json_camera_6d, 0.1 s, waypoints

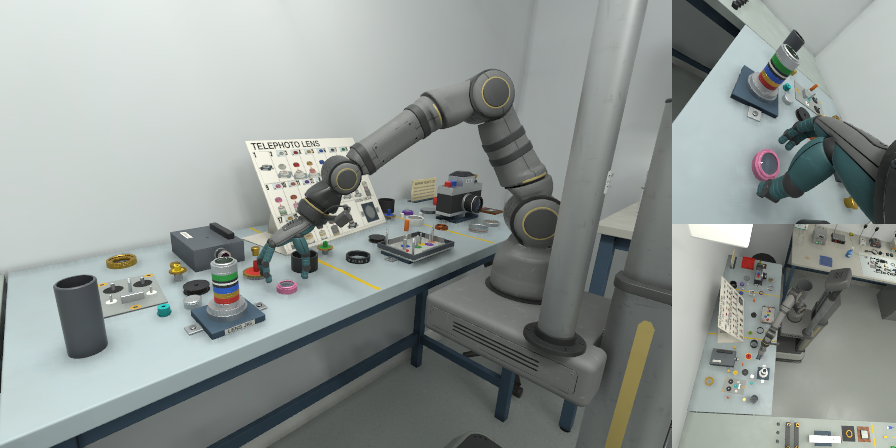R -95 97 692, -1 96 27, -98 4 -17, 55, tips 12 5 105, 20 73 105, 5 73 105. Base. Camera 314, 2 -96 -27
{"arm": {"position": [-0.095, 0.097, 0.692], "rotation": [0.178, 0.270, -0.946, -0.984, 0.038, -0.174], "gripper": 0.055, "thumb": [0.012, 0.005, 0.105], "index": [0.020, 0.073, 0.105], "middle": [0.005, 0.073, 0.105]}, "base": [0.000, 0.000, 0.000]}

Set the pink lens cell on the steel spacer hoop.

{"arm": {"position": [-0.095, 0.117, 0.696], "rotation": [0.178, 0.269, -0.946, -0.984, 0.037, -0.174], "gripper": 0.055, "thumb": [0.012, 0.005, 0.105], "index": [0.020, 0.073, 0.105], "middle": [0.005, 0.074, 0.105]}, "base": [0.000, 0.000, 0.000]}
